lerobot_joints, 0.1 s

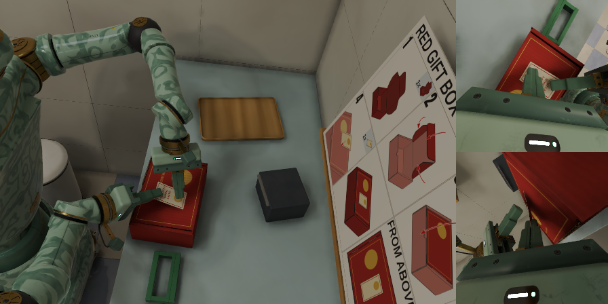R joints 126 34 -127 139 14 -67 58, 514 -19 103, 72 61 -32, -42 2 -91, 0. L joints 120 22 -96 94 -99 74 -22, 570 -13 112, 14 -40 -91, -95 -31 -1, 0. Torso joints 166. Base. Camera 660 -527 919, 2 63 -77, 99 9 9
{"right_j1.pos": 126.2, "right_j2.pos": 34.1, "right_j3.pos": -126.7, "right_j4.pos": 139.3, "right_j5.pos": 13.9, "right_j6.pos": -67.3, "right_j7.pos": 57.6, "right_grip.pos": 0, "left_j1.pos": 120.3, "left_j2.pos": 22.4, "left_j3.pos": -96.1, "left_j4.pos": 94.1, "left_j5.pos": -98.7, "left_j6.pos": 74.1, "left_j7.pos": -21.9, "left_grip.pos": 0, "t1.pos": 165.5, "forward.pos": 0.0, "left.pos": 0.0, "turn_left.pos": 0.0}

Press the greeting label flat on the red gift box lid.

{"right_j1.pos": 126.2, "right_j2.pos": 34.1, "right_j3.pos": -126.7, "right_j4.pos": 139.2, "right_j5.pos": 13.8, "right_j6.pos": -67.3, "right_j7.pos": 57.6, "right_grip.pos": 0, "left_j1.pos": 118.3, "left_j2.pos": 22.5, "left_j3.pos": -96.9, "left_j4.pos": 94.7, "left_j5.pos": -100.2, "left_j6.pos": 72.0, "left_j7.pos": -20.6, "left_grip.pos": 0, "t1.pos": 165.5, "forward.pos": 0.0, "left.pos": 0.0, "turn_left.pos": 0.0}
